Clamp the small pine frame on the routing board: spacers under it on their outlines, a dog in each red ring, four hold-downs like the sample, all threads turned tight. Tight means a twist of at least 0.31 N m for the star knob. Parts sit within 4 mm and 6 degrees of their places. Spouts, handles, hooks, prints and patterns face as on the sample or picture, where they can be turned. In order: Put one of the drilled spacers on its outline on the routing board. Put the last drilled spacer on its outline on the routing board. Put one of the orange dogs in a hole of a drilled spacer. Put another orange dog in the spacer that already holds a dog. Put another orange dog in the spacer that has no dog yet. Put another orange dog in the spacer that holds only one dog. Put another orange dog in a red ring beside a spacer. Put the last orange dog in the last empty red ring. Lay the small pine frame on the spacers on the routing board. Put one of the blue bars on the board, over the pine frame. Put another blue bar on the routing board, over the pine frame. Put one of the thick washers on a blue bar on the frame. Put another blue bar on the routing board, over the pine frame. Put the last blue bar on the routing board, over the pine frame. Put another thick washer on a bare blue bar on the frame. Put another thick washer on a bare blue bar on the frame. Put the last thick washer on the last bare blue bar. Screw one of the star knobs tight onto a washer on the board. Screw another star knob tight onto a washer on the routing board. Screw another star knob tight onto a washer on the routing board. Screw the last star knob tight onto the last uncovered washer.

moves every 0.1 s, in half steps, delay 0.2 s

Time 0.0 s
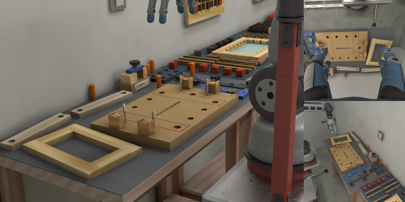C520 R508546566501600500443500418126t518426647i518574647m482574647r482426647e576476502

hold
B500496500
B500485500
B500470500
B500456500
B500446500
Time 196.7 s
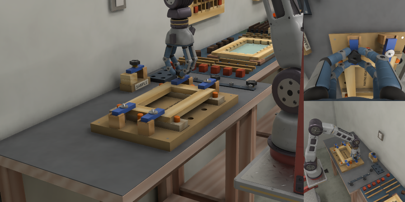C520 R516607641500600499584499446017t519484646i518517647m482517647r482483647e569497580

R500500500500382500500t500497500i500502500m500503500r500498500
R502500501500380500500t500492500i500507500m500507500r500493500
R502500501500378500500i500509500m500510499r500491500
R500500500500378500500i500506500m500506500r500493500
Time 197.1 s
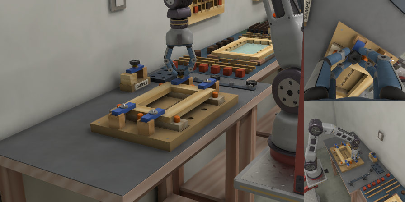C520 R516607641501600499600499507020t519482646i518518646m482519647r482481646e569497580

R498500499500378500500m500502500r500498500
R500500500500378500500
R500500500500380500500
R500500500500380500500
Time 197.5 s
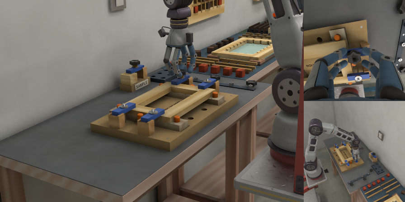C520 R516607641501600500567500574035t519475646i518526646m482527646r482474646e569497580

R500500500498378499500
R500500500498378499500
R500500500500378500500
R500500500499378502500
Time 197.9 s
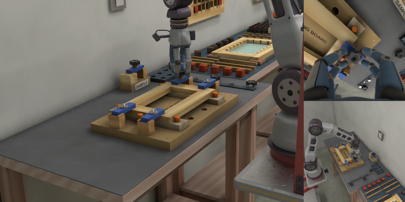C520 R516607641501600500486500599035t519475646i518526646m482526646r482474646e569497580

R500500500500380500500
R500500500500380500500
R500500500500378500500
R502500501498378499500
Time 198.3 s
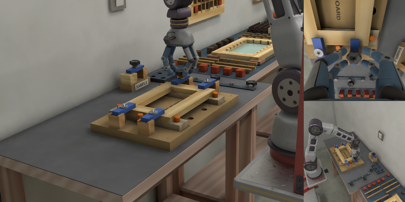C520 R516607641501600500409501542035t519475646i518526646m482526646r482474646e569497580

R500500500500378500500
R500500500500380500500
R500500500500380500500
R500500500500378500500
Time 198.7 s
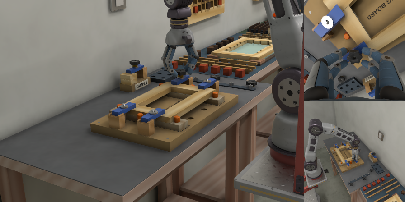C520 R516607641501600500410501457035t519475646i518526646m482526646r482474646e569497580

R500500500500378500500
R500500500500378500500
R500500500500378500500
R500500500500386500500
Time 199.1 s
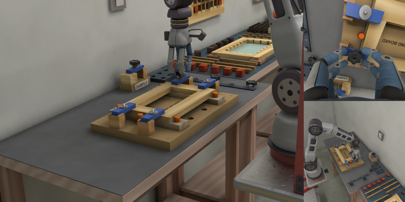C520 R516607641500600500476500403035t519475646i518526646m482526646r482474646e569497580

R500500500500428500500
R500500500500472500500
hold
hold
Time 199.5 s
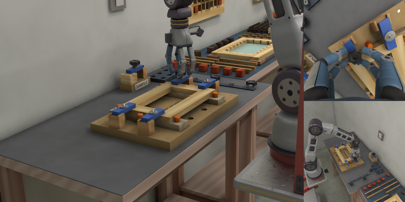C520 R516607641500600500548499412035t519475646i518526646m482526646r482474646e569497580

R500500500500506500500t500501500i500499500m500499500r500501500
R500500500500512500500t500505500i500495500m500495500r500505500
R500500500500526500500t500508500i500492500m500492500r500508500
R500500500500544500500t500510500i500489500m500489500r500510500
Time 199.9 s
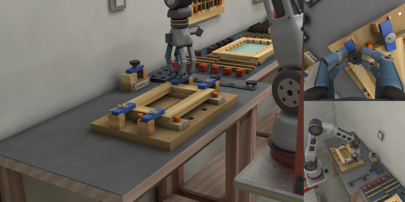C520 R516607641500600500549499413035t519475646i518526646m482526646r482474646e569497580

R500500500500574500500t500505500i500495500m500495500r500505500
R500500500500602500500t500504500i500495500m500499500r500505500
R500500500500616500500t500503499i500496499m500494498r500504499
R500500500500620500500t500507497i500489496m500487495r500510496
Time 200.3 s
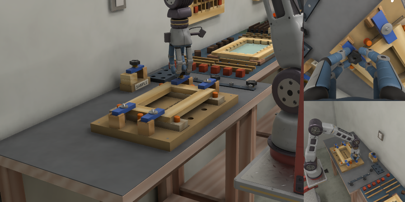C520 R516607641500600500518500402018t519484647i518518647m482519647r482483647e569497580

R500500500500620500500t500511495i500483493m500481493r500515494
R499500502500620500500t500511495r500515493
R499500502500622500500
R499498502500622500500t499510496m500484494r500514494
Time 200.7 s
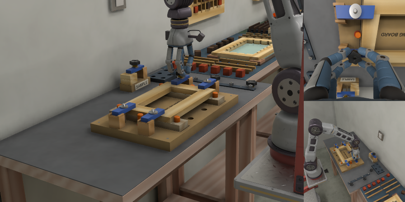C520 R516607641501600500438500422015t519485646i518516646m482517646r482484646e569497580

R499498502500620500500
R499498502500620500500
R499498502500620500500
R499500502500620500500
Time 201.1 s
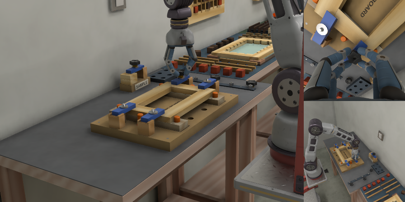C520 R516608641501600500400501497014t519485646i518515646m482517646r482485646e569497580

R499500502500620500500
R501498503501622498500
R501498503501622498500
R501500503500620500500
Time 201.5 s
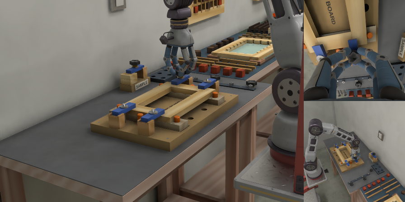C520 R516608641501600499433501575014t519485646i518515646m482516646r482484646e569497580

R501498503502620501500
R502498501500620500500
R500500500500620500500i500487494m500485494r500515494
R500500500500620500500
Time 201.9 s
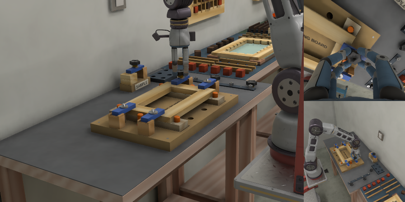C520 R516608641501600499514501599013t519485646i518515646m482516646r482484646e569497580

R502498501501620498500
R502498501501620498500
R500500500500620500500
R500498500500622500500
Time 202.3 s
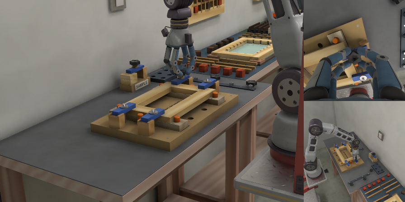C520 R516608641501600499585500553013t519485646i518515646m482516646r482484646e569497580

R500498500500622500500
R499498502501612498500
R499498502500572500500
R499498502500528500500
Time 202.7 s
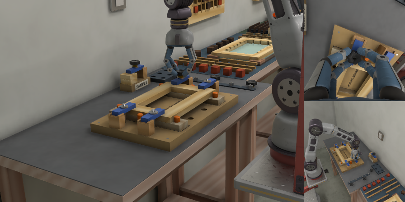C520 R516608641500600499595499469014t519485646i518515646m482516646r482484646e569497580

hold
R500498500
Rt499508497i500490496m500488495r500511496
R500498500500496500500t500503499i500496499m500496499r500504499
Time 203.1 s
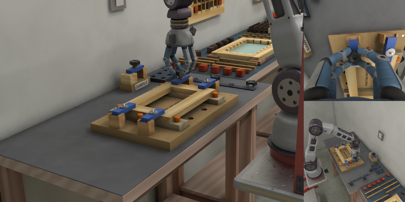C520 R516608641501600499580499440014t519485646i518515646m482516646r482484646e569497580

R500498500500492500500t500499500i500501500m500501500r500499500
R500500500500482500500
R500500500500466500500t500499500m500501500
R500500500500432500500t500499500i500500499r500500499
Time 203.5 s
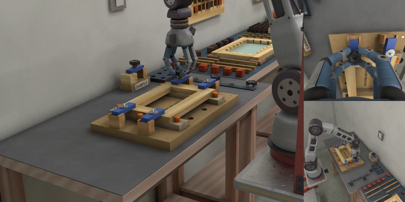C520 R516608641501600499583499444017t519484646i518517646m482518647r482483646e569497580

R500500500500398500500t500497500i500502500m500503500r500498500
R500500500500382500500t500492500i500507500m500507500r500493500
R502500501500380500500t499492500i500509500m500510500r500491500
R500500500500378500500i500506500m500506500r500493500
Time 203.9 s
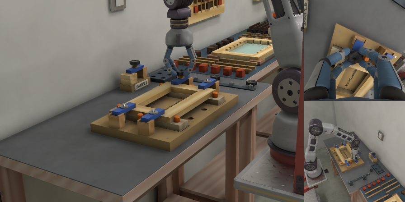C520 R516608641501600499600499496021t519482646i518519646m482520647r482481646e569497580

R500500500500378500500i500502500m500502500r500498500
R500500500500378500500m500499500
R500500500500380500500
R500500500500380500500
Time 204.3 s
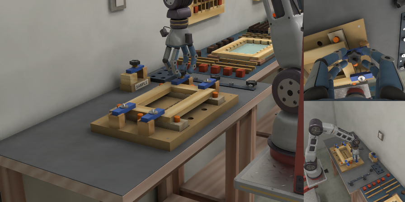C520 R516608641501600500567499574035t518475646i518526646m482527647r482474646e569497580

R500500500498378499500
R500500500498378499500
R500500500499378502500
R500500500499378502500
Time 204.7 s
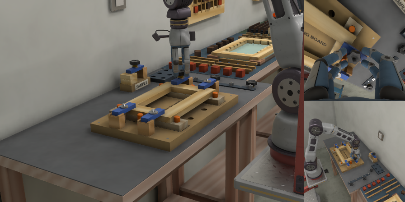C520 R516608641501600500485501599035t518475646i518526646m482526647r482474646e569497580

R500500500500380500500
R500500500500380500500
R500500500500378500500
R500500500500378500500
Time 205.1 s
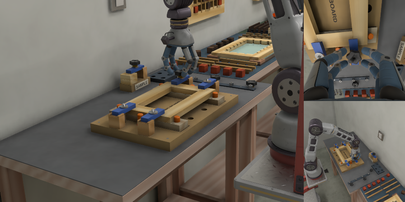C520 R516608641501600500415501552035t518475646i518526646m482526647r482474646e569497580

R500500500500378500500
R500500500500378500500
R500500500500380500500
R500500500500380500500
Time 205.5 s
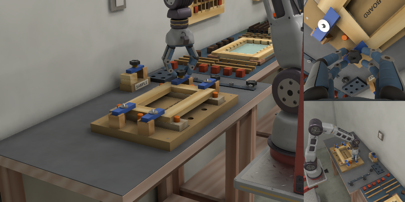C520 R516608641501600500406500467035t518475646i518526646m482526647r482474646e569497580

R500500500500378500500
R500500500500378500500
R500500500500378500500
R500500500500378500500
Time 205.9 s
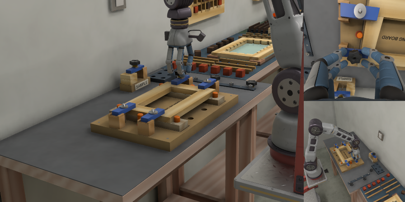C520 R516608641500600500455500411035t518475646i518526646m482526647r482474646e569497580

R500500500500388500500
R500500500500428500500
R500500500500472500500
hold
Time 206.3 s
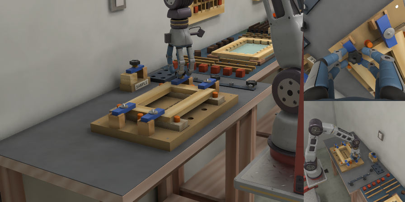C520 R516608641500600499545499410035t518475646i518526646m482526647r482474646e569497580

hold
R500500500500504500500t500501500i500499500m500498500
R500500500500510500500t500505500i500496500m500495500r500504500
R500500500500526500500t500508500i500492500m500492500r500508500
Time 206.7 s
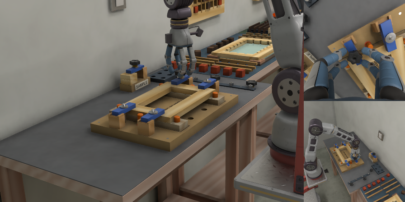C520 R516608641500600499549499413035t518475646i518526646m482526647r482474646e569497580

R500500500500544500500t500510500i500490500m500489500r500510500
R500500500500576500500t500505500i500494500m500495500r500509500
R500500500500602500500i500499500m500500499r500504500
R500500500500616500500t500502499i500497499m500495498
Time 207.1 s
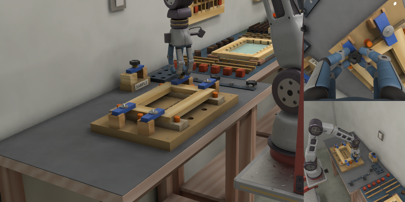C520 R516608641500600499527499404019t518483647i518518646m482518647r482482646e569497580

R500500500500620500500t500507497i500491497m500488496r500507497
R500500500500620500500t500511496i500485495m500482494r500513495
R499500502500620500500t500512495i500484493m500482493r500515493
R499500502500620500500t500511496i500485494
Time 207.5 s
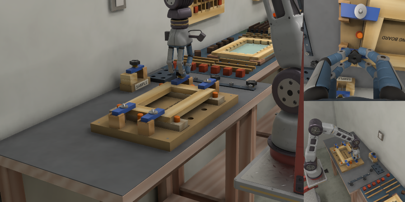C520 R516608641500600500446500416016t518484646i518517646m482517646r482484646e569497580

R499500502500622500500m500484494r500514494
R499498502500622500500
R499498502500620500500
R499500502500620500500
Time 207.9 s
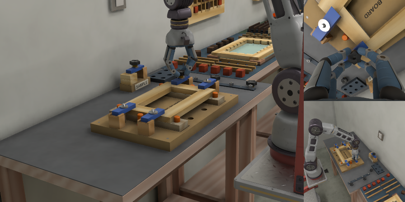C520 R516608641501600500401501487014t519485646i518516646m482515646r482485646e569497580

R499498502500620500500
R499498502500620500500
R499500502501622498500
R501498503501622498500
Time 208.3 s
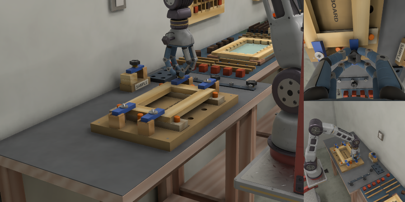C520 R516608641501600499426501567014t519485646i518515646m482515646r482485646e569497580

R501498503500616500500
R500500500502590501500
R500500500500482500500t500512495i500488495
hold
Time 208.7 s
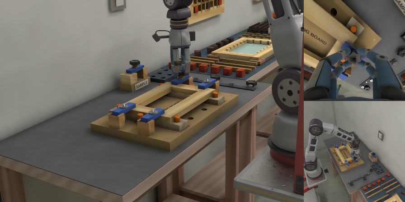C520 R516608641501600499499501600014t519484647i518514645m482516646r482485646e569497580

hold
Ri500485494m500488495r500516494
hold
R500500500500500500500t498512495i500483493m500485494r500519492
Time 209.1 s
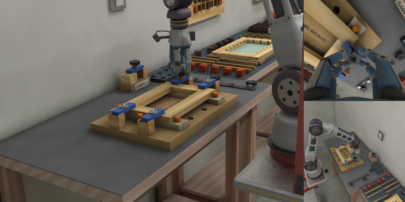C520 R516608641501600499483501599013t520486646i518515646m482514646r482484646e569497580

R500500500500506500500t498514494i501480491m501482492r501522490
R500500500500516500500i501479491m501481492r501522490
R500500500500528500500i501479491m501481492
R500498500500540500500i501480491m501481491r501521490
R500500500500546500500
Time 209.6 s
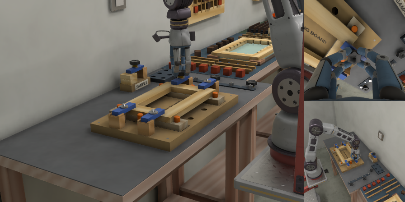C520 R516608641501600499489501599013t519486646i518515646m482514646r482485645e569497580

R500500500500544500500t499516493i501482492m501479491r501519492
R500500500500530500500
hold
hold
